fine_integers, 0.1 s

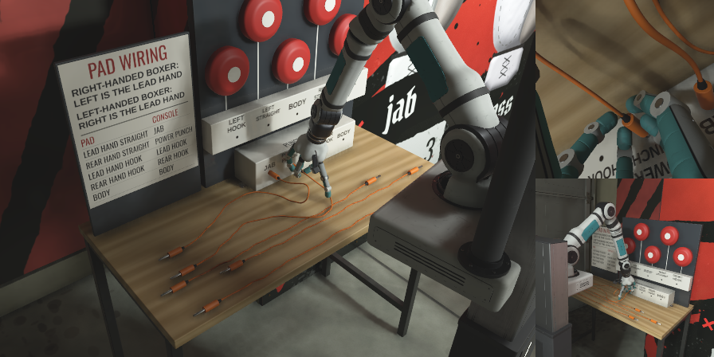R 601 -113 52, 34 -4 -94, 93 -12 34, 98, tips 0 -119 127, 15 -5 147, 15 21 148, -15 21 148, -15 -5 147. Base. Camera -245 955 942, 56 -61 -56, -73 -68 1
60088,-11296,5231,21534,18886,3302,9790,0,-11866,12702,1550,-523,14675,1547,2107,14771,-1547,2096,14829,-1541,-477,14718,0,0,0

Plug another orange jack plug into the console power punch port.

60081,-11299,5226,21527,18883,3289,7993,0,-11874,12693,850,-223,14575,1047,1507,14771,-1047,1496,14829,-741,-277,14618,15,-2,-1
